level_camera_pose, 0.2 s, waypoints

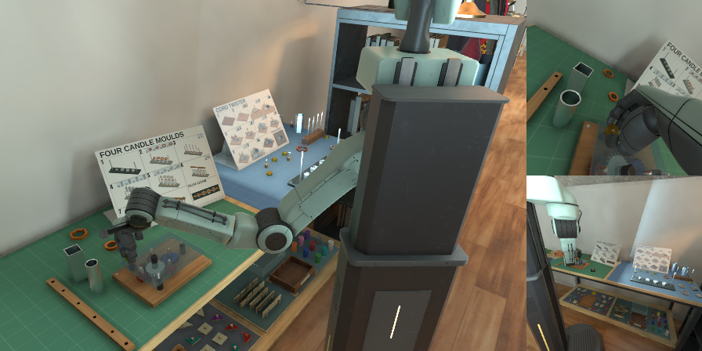R -366 745 878, -1 100 -1, -57 0 82, 16, tips 18 38 148, 31 72 150, 8 74 149, -14 52 67. Base. Camera 821, 1 47 88, 100 -3 0
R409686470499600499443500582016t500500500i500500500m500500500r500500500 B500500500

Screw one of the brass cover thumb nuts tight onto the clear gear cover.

R408686469500600500470500595001t505528490i497485494m500487494r499499500
